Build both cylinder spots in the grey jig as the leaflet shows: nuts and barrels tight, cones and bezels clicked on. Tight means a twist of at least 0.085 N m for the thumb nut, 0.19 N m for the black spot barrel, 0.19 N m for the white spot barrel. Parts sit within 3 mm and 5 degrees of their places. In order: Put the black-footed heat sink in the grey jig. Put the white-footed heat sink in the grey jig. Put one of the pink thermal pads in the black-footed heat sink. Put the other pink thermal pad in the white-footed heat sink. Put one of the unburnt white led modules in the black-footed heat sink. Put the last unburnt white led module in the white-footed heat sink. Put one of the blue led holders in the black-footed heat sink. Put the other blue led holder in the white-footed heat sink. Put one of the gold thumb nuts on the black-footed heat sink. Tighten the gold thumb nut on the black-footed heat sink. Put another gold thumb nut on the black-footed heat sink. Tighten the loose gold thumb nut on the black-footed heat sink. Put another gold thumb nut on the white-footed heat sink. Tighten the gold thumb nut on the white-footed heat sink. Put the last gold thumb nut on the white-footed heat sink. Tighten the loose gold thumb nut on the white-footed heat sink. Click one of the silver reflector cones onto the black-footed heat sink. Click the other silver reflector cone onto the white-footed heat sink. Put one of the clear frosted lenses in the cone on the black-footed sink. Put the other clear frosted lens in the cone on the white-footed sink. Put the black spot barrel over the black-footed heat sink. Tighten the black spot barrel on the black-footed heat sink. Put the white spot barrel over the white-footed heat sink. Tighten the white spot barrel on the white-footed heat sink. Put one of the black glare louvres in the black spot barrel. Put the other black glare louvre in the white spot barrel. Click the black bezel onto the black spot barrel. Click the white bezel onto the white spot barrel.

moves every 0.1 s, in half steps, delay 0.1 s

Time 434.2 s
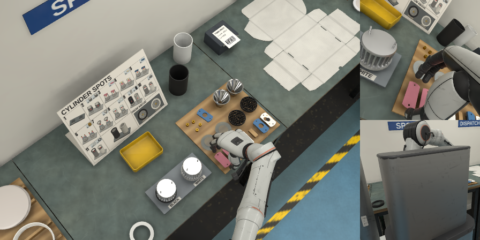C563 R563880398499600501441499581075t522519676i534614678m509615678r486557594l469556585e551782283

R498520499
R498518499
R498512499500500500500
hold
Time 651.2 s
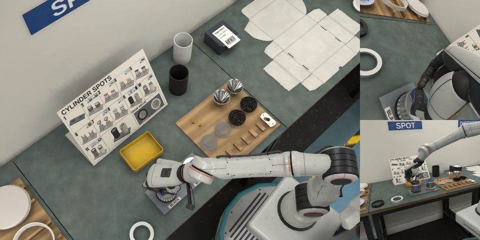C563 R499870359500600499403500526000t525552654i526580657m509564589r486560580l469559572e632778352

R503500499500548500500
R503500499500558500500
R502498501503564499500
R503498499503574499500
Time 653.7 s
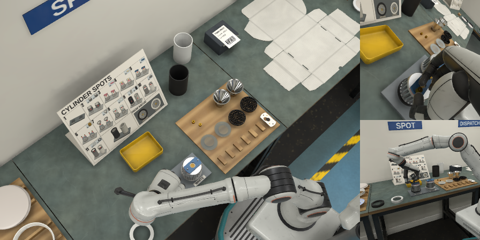C563 R500870358500600500552500585007t524546654i525588657m509562601r486558588l470555580e589796343

Rr500500502
Rm500501502r500500501l501500501
R502498501500498500500
R502494501500484500500
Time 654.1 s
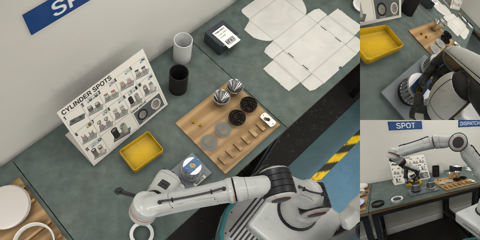C563 R500870358500600500552500586007t524546654i525587657m509562604r486557593l470555584e589795343

R504490502498468499500
R505490503498446499500
R503494504499430502500
R504496502499424502500
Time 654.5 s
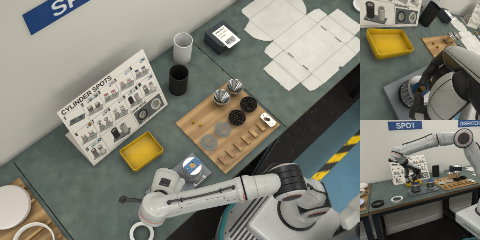C563 R500869358501600499523501597008t524546654i525587657m509562605r486557593l470555585e596791343

R504496502499422502500
R502496501498420504500
R501496503498422504500
R503498504500422504500
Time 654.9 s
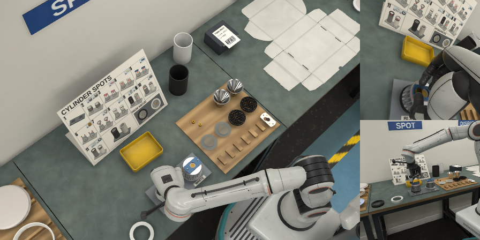C563 R500869359502600499463502593008t524546654i525587657m509562605r486557593l470555585e614782347

R503498504500422504500
R501496503498426504500
R501496503498432504500
R501496503498440504500
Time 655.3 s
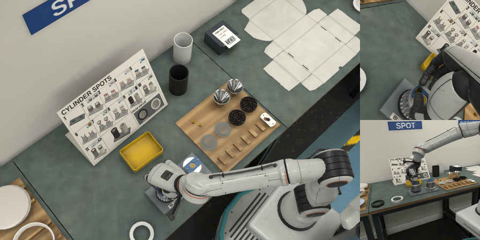C563 R500869359502600500418501558008t524546654i525587657m509562605r486557593l470555585e628779351

R501496503498450504500
R501496503496454503500
R501498503496456503500
R500498504498458504500
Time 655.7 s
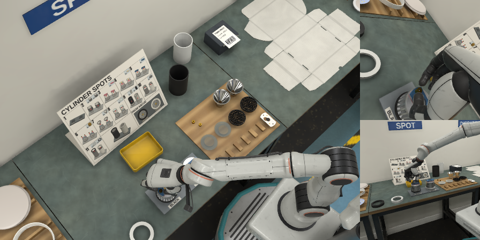C563 R499869359501600500402501522008t524546654i525587657m509562605r486557593l470555585e632778352

R501498503499458502500
R501498503498456499500
R499500502497460501500
R499504502499468502500
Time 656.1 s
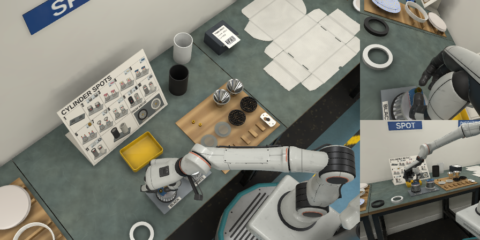C563 R499869359501600501401501488008t524546654i525587657m509562605r486557593l470555585e631778353

R502504501499478502500
hold
R502500501
R502500501498500499500
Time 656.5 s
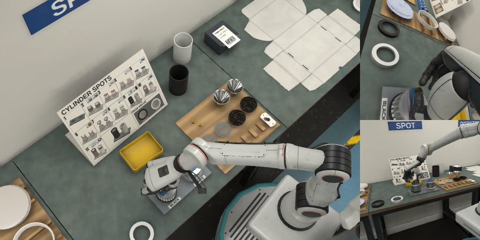C563 R499870359499600501403500475008t524546654i525587657m509562605r486557593l470555585e628779354

Rt500505501i501495500
hold
Rt500504500i500495500
Rt500498500i500495500
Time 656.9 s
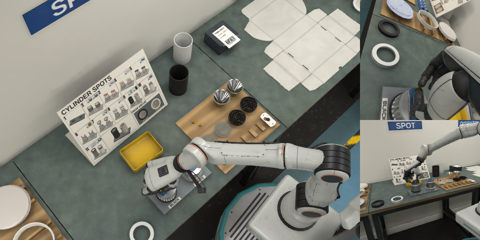C563 R499870359500600500403500475001t524550655i526583657m509562605r486557593l470555585e628779354

Ri500495500
Rt500500499i500499499
Rt501505498i501497497m500500498r500500498l500501498
Rt501508497i501494496m500500495r500500496l501500496
